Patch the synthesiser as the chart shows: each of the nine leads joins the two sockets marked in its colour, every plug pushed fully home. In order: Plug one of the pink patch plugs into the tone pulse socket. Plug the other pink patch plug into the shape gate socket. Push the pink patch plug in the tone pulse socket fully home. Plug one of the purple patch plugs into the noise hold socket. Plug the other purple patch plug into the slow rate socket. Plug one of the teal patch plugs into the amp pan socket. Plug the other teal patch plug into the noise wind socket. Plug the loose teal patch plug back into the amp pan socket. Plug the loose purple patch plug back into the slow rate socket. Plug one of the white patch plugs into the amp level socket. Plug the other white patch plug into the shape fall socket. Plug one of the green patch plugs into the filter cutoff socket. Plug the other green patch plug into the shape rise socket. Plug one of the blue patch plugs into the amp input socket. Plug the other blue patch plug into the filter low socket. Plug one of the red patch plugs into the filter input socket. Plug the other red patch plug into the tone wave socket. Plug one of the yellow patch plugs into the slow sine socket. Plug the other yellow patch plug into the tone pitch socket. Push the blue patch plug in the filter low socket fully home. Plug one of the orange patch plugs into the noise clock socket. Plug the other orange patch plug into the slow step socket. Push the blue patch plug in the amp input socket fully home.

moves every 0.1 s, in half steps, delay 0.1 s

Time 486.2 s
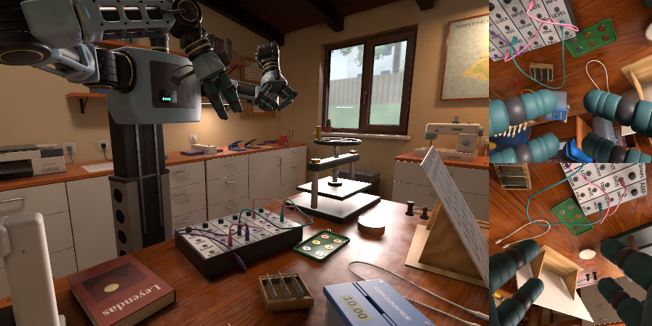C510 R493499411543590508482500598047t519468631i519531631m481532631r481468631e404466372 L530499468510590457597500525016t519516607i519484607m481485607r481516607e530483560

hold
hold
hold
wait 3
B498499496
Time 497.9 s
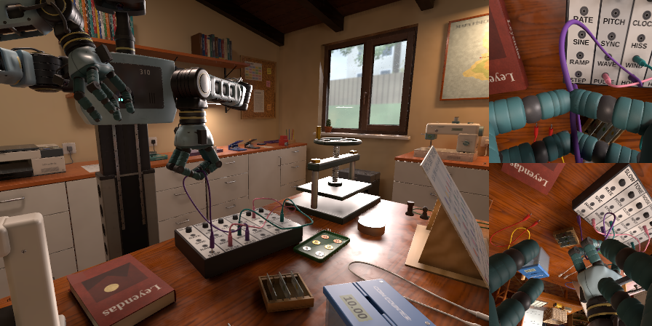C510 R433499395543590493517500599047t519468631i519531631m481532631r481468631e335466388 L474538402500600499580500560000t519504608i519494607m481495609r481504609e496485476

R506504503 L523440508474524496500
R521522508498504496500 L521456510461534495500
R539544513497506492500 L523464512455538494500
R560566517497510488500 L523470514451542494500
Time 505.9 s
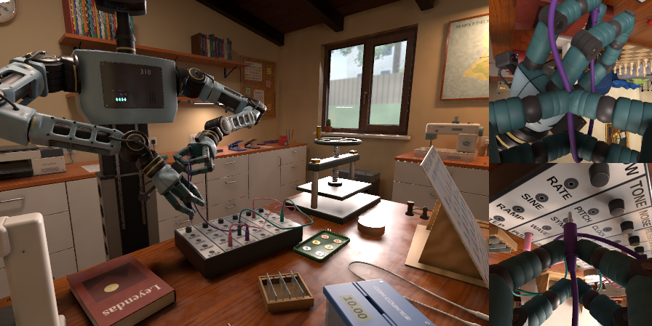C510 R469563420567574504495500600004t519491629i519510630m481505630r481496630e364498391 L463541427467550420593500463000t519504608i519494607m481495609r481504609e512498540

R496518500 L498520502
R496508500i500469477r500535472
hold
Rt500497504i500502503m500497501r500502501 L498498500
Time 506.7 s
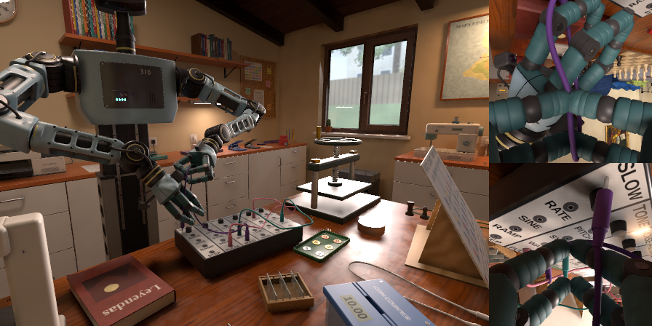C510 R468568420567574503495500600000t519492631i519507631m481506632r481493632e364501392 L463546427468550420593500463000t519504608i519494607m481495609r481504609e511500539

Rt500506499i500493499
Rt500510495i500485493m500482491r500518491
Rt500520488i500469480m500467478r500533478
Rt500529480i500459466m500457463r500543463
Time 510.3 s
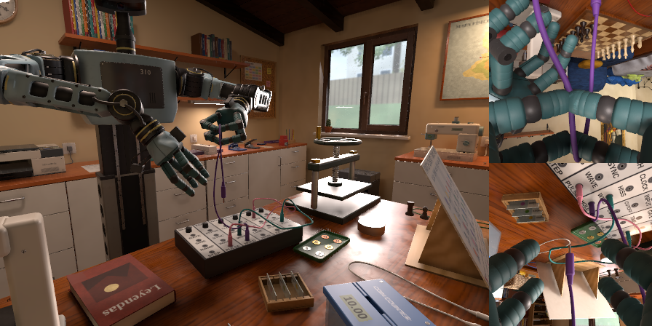C510 R475538398565576504494499600048t519468631i519532632m481532631r481468631e365480386 L487515407467550420593500462000t519504607i519494607m481495609r481504609e518486527

hold
hold
R498498502
hold
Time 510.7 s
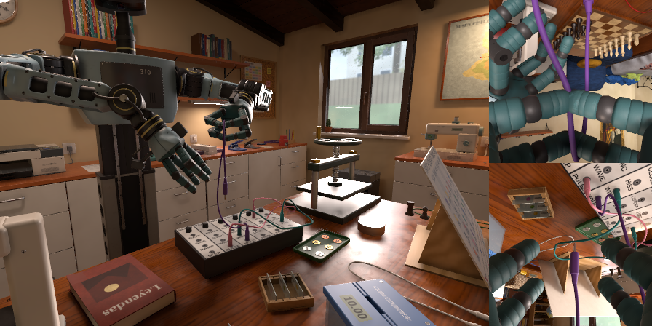C510 R476537396565576503494500600048t519468631i519532632m481532631r481468631e366479386 L489513405467550420593500463000t519504607i519494607m481495609r481504609e518486525

hold
hold
R498500502
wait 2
R519504506502500502500t500505500i500494500m500495500r500505500
R541506511504500504500
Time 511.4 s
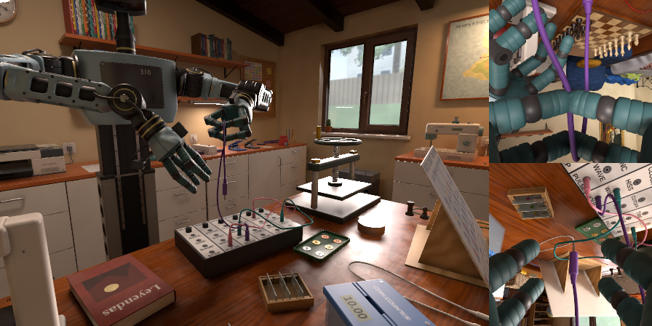C510 R477537396565576503494500600048t519468631i519532632m481532631r481468631e366479386 L489514405468550420593500463000t519504607i519494607m481495609r481504609e518486525

R555506509t500505500m500495500r500505500 L498498502
R559504507502500504500t500506500i500494500m500494500r500505500
R557500505m500494500r500506500
R553498506t500508498i500488497m500488497r500512497
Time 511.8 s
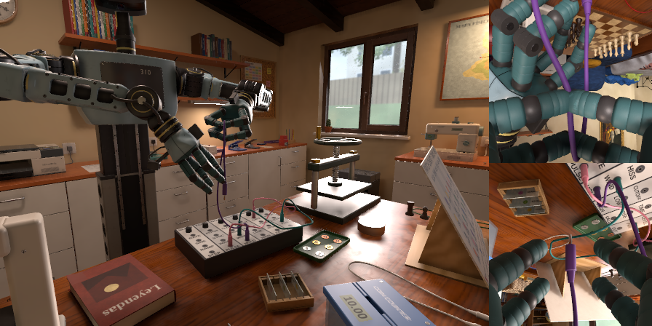C510 R486538397563578505494498600033t519475631i519525632m481526631r481474631e375480388 L489514405468550420593500463000t519504607i519494607m481495609r481504609e518486525

R545498506t500502499i500497499m500498499r500502499e550498518
R535498505i500501500
R520498502t500498501i500503501m500503501r500497501
hold
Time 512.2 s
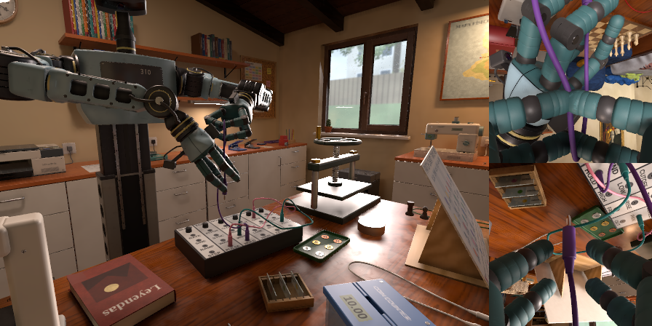C510 R494538398562578506494498600026t519479630i519521631m481521630r481479630e383480390 L489513405468550420593500463000t519504608i519494607m481495609r481504609e518486525

hold
hold
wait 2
R494498499
R492496499
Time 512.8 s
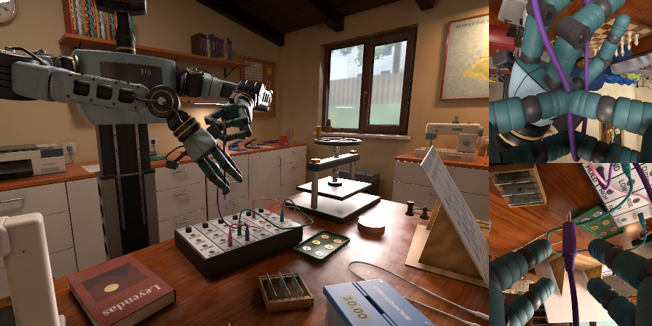C510 R494538398563578505494498600028t519478631i519522631m481522631r481478631e384480391 L489513405468550420593500463000t519504607i519494607m481495609r481504609e518486525

hold
hold
R496498500
hold
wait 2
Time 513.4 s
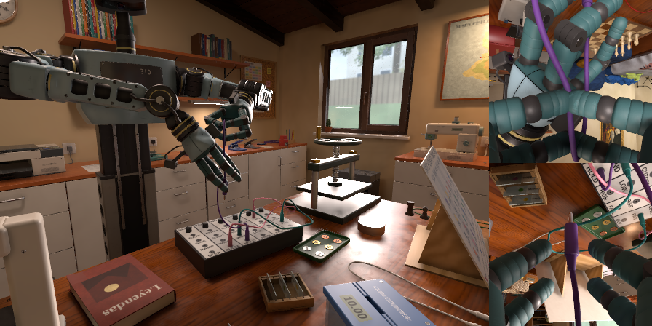C510 R494538398563578505494498600028t519478631i519522631m481522631r481478631e384480391 L489513405468550420593500463000t519504608i519494607m481495609r481504609e518486525

R498500500
R500500500
hold
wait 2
Rt500505500i500495500m500495500r500505500
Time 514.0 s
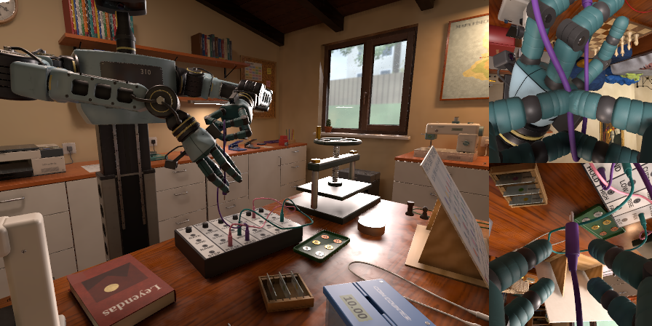C510 R494538398563578505494498600028t519478631i519522631m481522631r481478631e384480391 L489513405468550420593500463000t519504608i519494607m481495609r481504609e518486525

R496498502
Rt500505500i500495500m500495500
R496498502t500505500i500495500m500495500r500505500
Rt500505500i500495500m500495500
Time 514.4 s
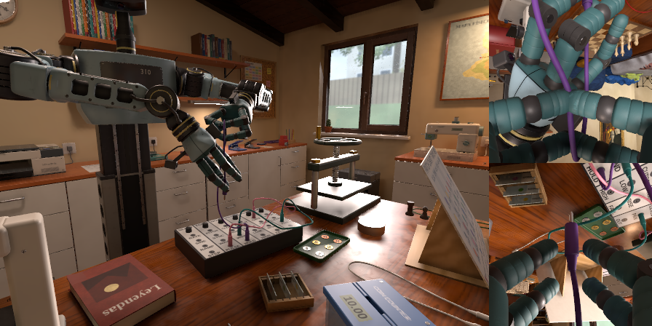C510 R494538398563578505494498600017t519483631i519517631m481517631r481482631e384480391 L489513405468550420593500463000t519504607i519494607m481495609r481504609e518486525

Rt500505500i500495500m500495500r500504500
Rt500505500i500495500m500495500r500505500
Rt500505500i500495500m500495500
Rt500500499i500500499m500495500r500505500
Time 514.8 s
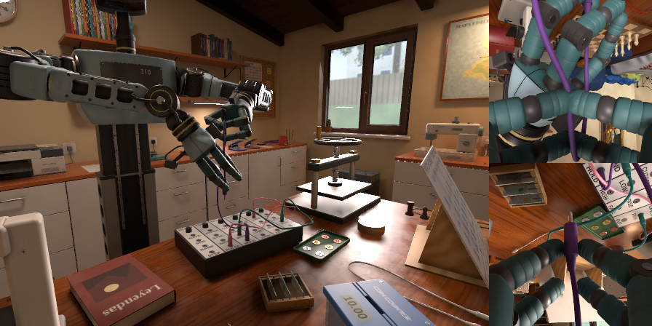C510 R494538398563578505494498600008t519489632i519513632m481512631r481488631e384480391 L489513405468550420593500463000t519504607i519494607m481495609r481504609e518486525

Ri500500499m500495500r500505500
Rm500495500
Rm500496500r500505500
Rt500505498i500491496m500493496r500507496
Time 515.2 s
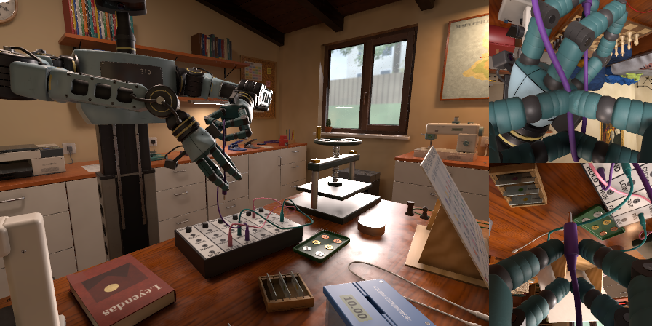C510 R494538398563578505494498600009t519488631i519513631m481507631r481492631e384480391 L489513405468550420593500463000t519504607i519494607m481495609r481504609e518486525

Rt500516493i500475488m500478486r500522487
Rt500524486i500464476m500466473r500534474
Rt500526484i500463473m500464470r500536471
Rm500465471
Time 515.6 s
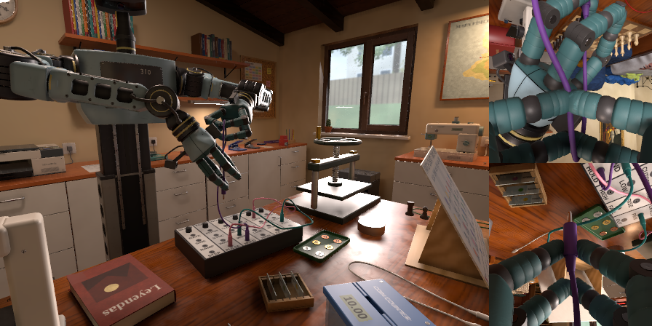C510 R494538398563578505494498600003t519491629i519510630m481504630r481495630e384480391 L489513405468550420593500463000t519504608i519494607m481495609r481504609e518486525

Rt500524486i500463473
Rt500519488i500469476
Rt500497504i500502503m500500501r500501501
Rm500498501r500502501
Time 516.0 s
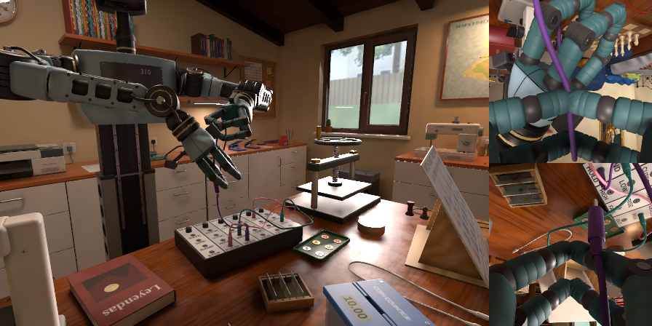C510 R494538398563578505494498600000t519495627i519505628m481504630r481495630e384480391 L489513405468550420593500463000t519504608i519494607m481495609r481504609e518486525

Rt500498503i500500502
Rt500503501i500497501m500495500r500505500
Rt500502499i500497499m500495498r500505498
Rt500513493i500480489m500478487r500523487
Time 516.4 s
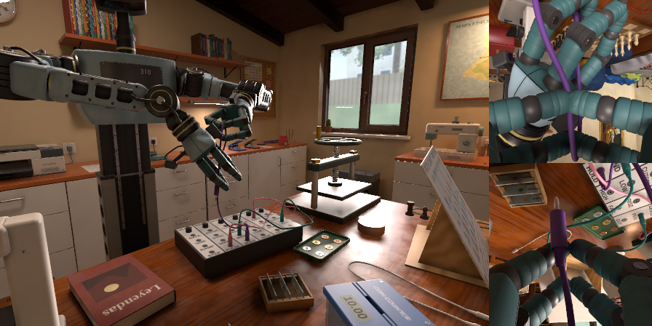C510 R494538398563578505494498600000t519493631i519507632m481506632r481493632e384480391 L489513405468550420593500463000t519504608i519494607m481495609r481504609e518486525

Rt500513493m500479487r500522487
Rt500507498i500489495m500488494r500513494
Rt500502500i500496498m500495497r500506497
Rt500502499m500495497r500505497
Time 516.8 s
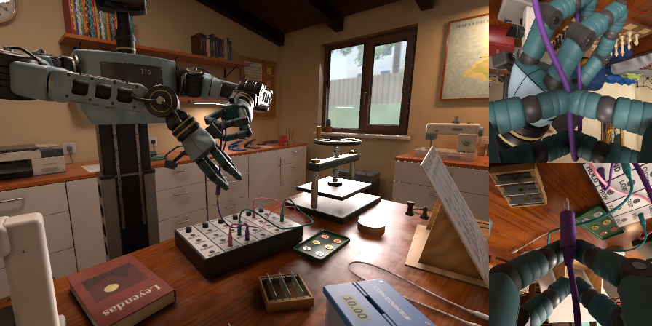C510 R494538398563578505494498600000t519495631i519506631m481505632r481494632e384480391 L489513405468550420593500463000t519504608i519494607m481495609r481504609e518486525

Rt500502499m500495497
Rt500499499i500498498m500498498r500502498
Rt500488501i500510501m500510500r500490500
Rt500477501i500523501m500523500r500477500
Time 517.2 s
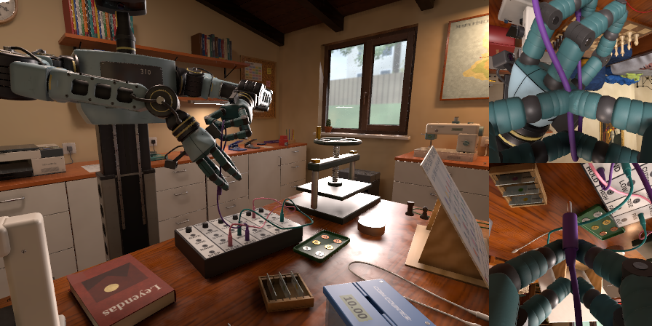C510 R494538398563578505494498600000t519493631i519507631m481507631r481493631e384480391 L489513405468550420593500463000t519504608i519494607m481495609r481504609e518486525

Rt500476500i500526500m500526500r500474500
Ri500519500
Ri500509499r500491499
Rt500498500m500503500
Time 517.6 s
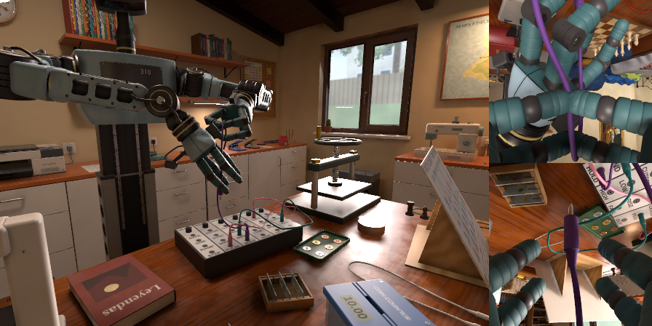C510 R494538398563578505494498600047t519468631i519531631m481531631r481469631e384480391 L489513405468550420593500463000t519504608i519494607m481495609r481504609e518486525

hold
L496498502
R496496500t500501500m500499500r500501500 L492498505
R492492501i500499500 L485500513
